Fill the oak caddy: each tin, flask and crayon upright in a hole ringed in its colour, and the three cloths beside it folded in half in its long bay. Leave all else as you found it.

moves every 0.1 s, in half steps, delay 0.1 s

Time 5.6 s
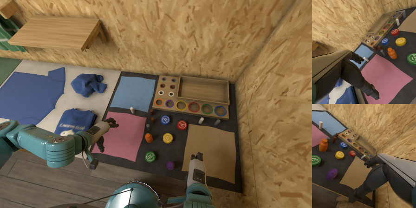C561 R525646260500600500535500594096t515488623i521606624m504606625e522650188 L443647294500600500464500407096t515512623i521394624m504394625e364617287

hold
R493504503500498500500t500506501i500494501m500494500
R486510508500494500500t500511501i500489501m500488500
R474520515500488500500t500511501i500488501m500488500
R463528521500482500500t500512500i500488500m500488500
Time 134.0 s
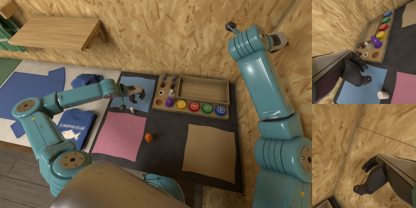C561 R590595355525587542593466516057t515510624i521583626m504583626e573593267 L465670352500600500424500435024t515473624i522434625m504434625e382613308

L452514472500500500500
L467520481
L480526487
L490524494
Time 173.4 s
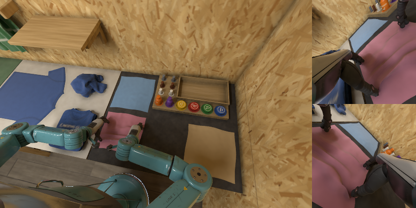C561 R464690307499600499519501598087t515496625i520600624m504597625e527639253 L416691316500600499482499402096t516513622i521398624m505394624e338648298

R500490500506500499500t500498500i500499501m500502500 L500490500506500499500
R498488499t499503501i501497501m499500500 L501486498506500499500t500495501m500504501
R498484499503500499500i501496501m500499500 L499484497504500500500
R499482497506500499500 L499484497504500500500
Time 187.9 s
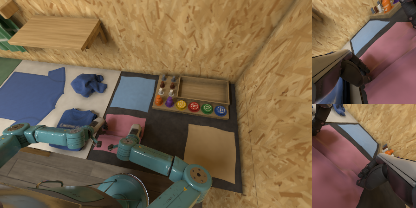C561 R464692309500600502518498598002t515531624i521547624m504549625e527640252 L417692319501600504483504402008t515473624i521452625m504449626e339649298

Rt503527489 Lt502476493i498512495m500507496
Lt503472490i498515493m501508495
Rm500493497 Li499516493
Rt503526489i497484492 Lt504475490i500517491m501506497
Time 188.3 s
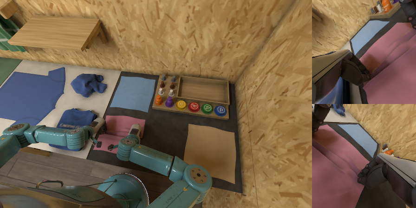C561 R465692309500600503518497598000t515535624i521546624m506546624e527640252 L417692318501600503482504402000t515466624i519454624m505454623e339649298

Lt503474490
Rt503527489i497483491m498492496 Lm500506498
hold
Rm500492496
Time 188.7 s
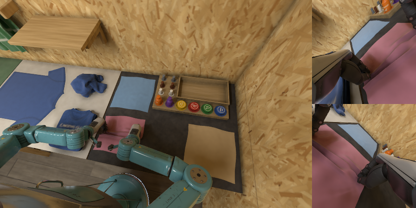C561 R465692309500600503518497598000t515535624i521546624m504545624e527640252 L417692318501600503482503402000t516465624i521454624m507456623e339649298

R502498501t503528488 L500502500
R502496501 L500498500
R499492502 L500494500
R499490502 L500492500
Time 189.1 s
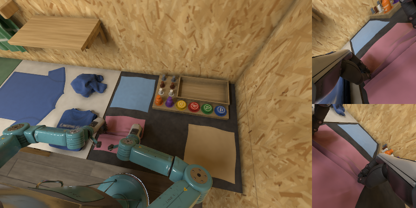C561 R465692309500600503518497598000t515536624i521546624m503544624e527640252 L417691318501600503483503402000t516465624i521454624m507456624e339649298

R500488500 L500490500
R500488500 L502488501
R500488500 L502488501
R500490500 L500488500
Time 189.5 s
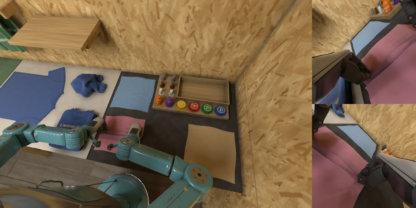C561 R465689309500600503518497598000t515536624i521546624m503544624e528639252 L417689318501600503482503402000t516465624i521454624m507456624e339648298

R500490500 L500490500t503475489
R500492500 L500492500
hold
hold
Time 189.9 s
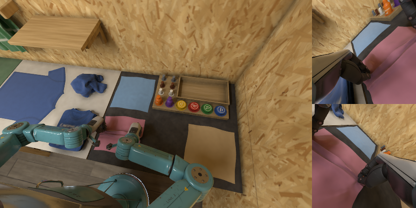C561 R465687309500600503518497598000t515536624i521546624m503544624e528639253 L417687318501600503482503402000t516465624i521454624m507456624e339648299

hold
hold
hold
R498502499
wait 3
R500494500 L500494500
R500484500503500499500 L499484502503500499500e500490507
R502474501506500499500 L499474502504500500500e501486510
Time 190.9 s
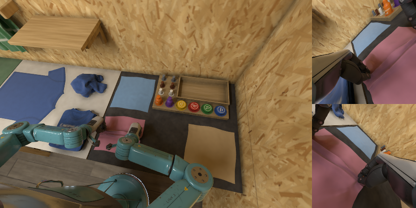C561 R464686309500600503518497598000t515536624i521546624m503544624e528638253 L417686318501600504483504402000t516465624i521454624m507456624e339647299

R501466503506500499500 L500468500506500499500e504486509
R501456506508500498500 L502458501507500500500
R501450506511500497500e505478510 L501450506510500499500
R503448507512500496500 L502448508511500497500
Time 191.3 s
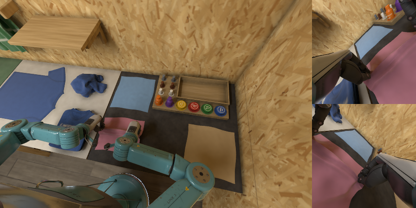C561 R465678310501600509518491598000t515536624i521546624m503544624e529635254 L417678319501600509483509402000t516465624i521454624m507456624e340644302

R504448509512500496500 L504448509514500497500
R503450514514500497500 L503450514515500498500
R503452518515500498500 L504450517515500498500
R504452524517500496500 L503452521515500498500
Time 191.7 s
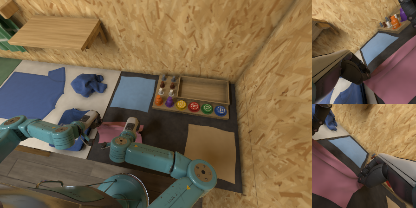C561 R465669312503599517518483597000t515536624i521546624m503544624e529632256 L418669321503598517483518403000t516465624i521454624m507456624e342641304

R506456525515500498500 L504456524515500498500e503474514
R505460527514500497500 L506462528514500497500
R506464528514500497500 L506466528513500499500
R505470527511500497500 L505470527511500497500
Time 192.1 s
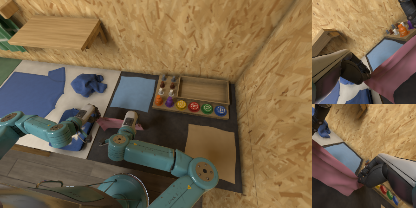C561 R466658318505596529517470594000t515536624i521546624m503544624e529629258 L419658328505596529483529406000t515465624i521454624m507456624e343635307

R506476525510500499500 L504474524508500498500
R503480521507500500500 L504482519508500498500
R503484514506500499500 L505484515
R501488510506500499500e501490506 L503488511506500499500
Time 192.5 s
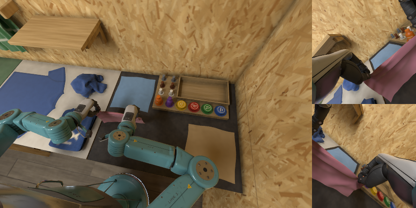C561 R467653323506594535517465592000t514536624i521546624m503544624e529628259 L420653333506593535484536408000t515465624i521454624m507456624e343633308

R500492507 L500492507
hold
hold
R500500500 L500500500
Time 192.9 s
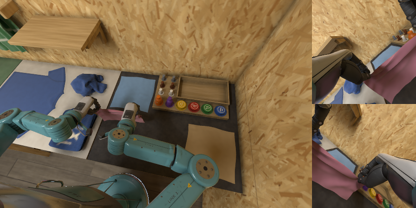C561 R468652325507593537517463591000t514536624i521546624m503544624e529626259 L420652334506593537484537409000t515465624i521454624m507456624e343633308

hold
hold
hold
hold
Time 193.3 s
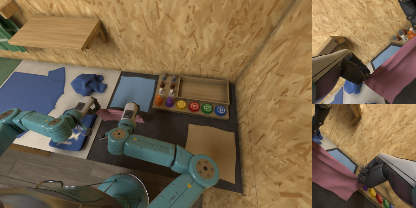C561 R468652325507593537517463591000t514536624i521546624m503544624e529626259 L420652334506593537484537409000t515465624i521454624m507456624e343633308

hold
hold
hold
hold
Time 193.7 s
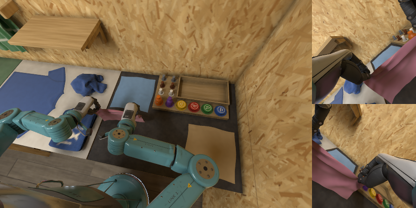C561 R468652325507593537517463591000t514536624i521546624m503544624e529627259 L420652334506593537484537409000t515465624i521454624m507456624e343633308

hold
hold
hold
hold
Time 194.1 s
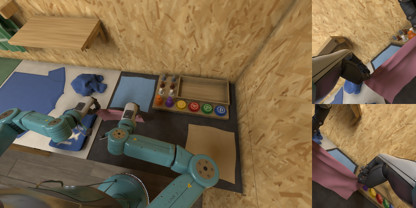C561 R468652325507593537517463591000t514536624i521546624m503544624e529627259 L420652334506593537484537409000t515465624i521454624m507456624e343633308

hold
hold
hold
R502496508 L500496507
R504494517500498500500 L503494514
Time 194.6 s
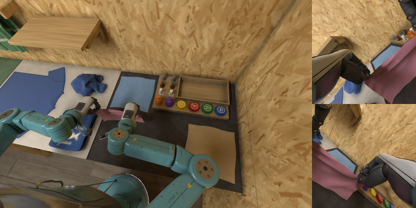C561 R468652325507593537517463591000t514536624i521546624m503544624e529627259 L420652334506593537484537409000t515465624i521454624m507456624e343633308

R505490527503496499500 L503490521502498501500
R505486534 L503486528503498499500
R506482544503496499500 L505482536503496499500e503482507
R507480552503496499500 L506480544503496499500e506478509
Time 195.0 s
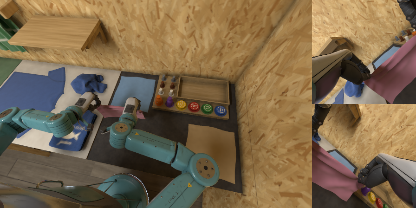C561 R469649332506592538514461591000t514536624i521546624m503544624e529625261 L421649340506592538486539409000t515465624i521454624m507456624e343630309

R510476559504496500500 L510478549503496499500
R508476562504494500500 L509476553506496499500
R509476565503494499500 L508476555506496499500
R509476565503494499500e488482519 L508476555503494499500
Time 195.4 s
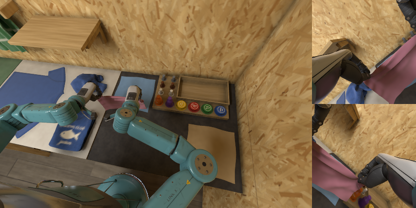C561 R470644344505591540511460591000t514536624i521546624m503544624e527623263 L422644350505591540488541409000t515465624i521454624m507456624e345627310

R511478566504494500500e488482519 L510478556503494499500
R511482566504494500500e486488519 L510482556504494500500
R512486567504494500500e483492520 L510486556506494499500
R511486569504494500500e481490523 L509486557
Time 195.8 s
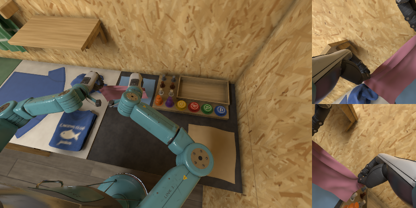C561 R472640358503591542507458590000t514536624i521546624m503544624e524620267 L424640362503590543493543410000t515465624i521454624m507456624e349624312

R511488569504494500500 L509488557503496499500
R509490567503494499500 L509488557503494499500
R511490566503494499500 L510488556503494499500
R510490563504494500500 L508488555504494500500e527480503
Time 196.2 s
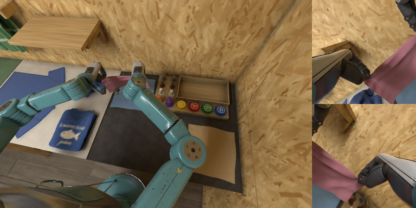C561 R475637375501590544503456590000t514536624i521545624m503544624e518617274 L426637376501590544497544410000t515464624i521454624m507456624e356620313

R509490557504496500500 L509490550504494500500e528482501
R507492552503496499500 L507492545503496499500e526484500
R506494544503496499500 L507492538503496499500
R504494538503496499500 L506492532
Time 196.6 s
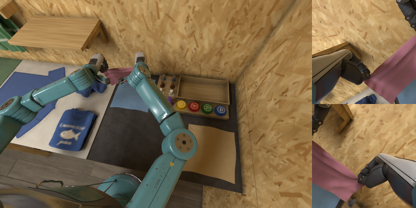C561 R476635385500589545500455589000t514536624i521545624m503544624e513615278 L428635385500589546500546411000t515464624i521454624m507456624e360617313

R504496531 L505494527503498499500
R504496524503498499500 L503496521
R503496518 L500498514501498498500
R501496513 L502498508
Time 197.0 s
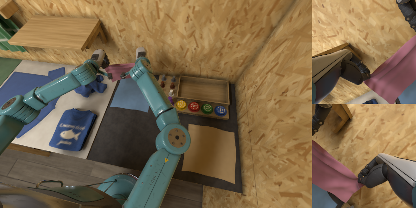C561 R477634392499588547498453588000t514536624i521545624m503544624e508613282 L429634391499588547501547412000t515464624i521454624m507456624e365615312

L502498504
R502500501
hold
hold
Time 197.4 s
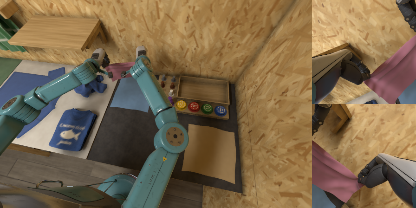C561 R477634392499588547498453588000t514536624i521545624m503544624e507613282 L429634391499588547502547412000t515464624i521454624m507456624e365615312

hold
hold
hold
hold
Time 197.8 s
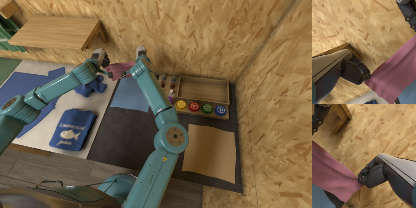C561 R477634392499588547498453588000t514536624i521545624m503544624e507613282 L429634391499588547502547412000t515464624i521454624m507456624e365615312

hold
hold
hold
hold
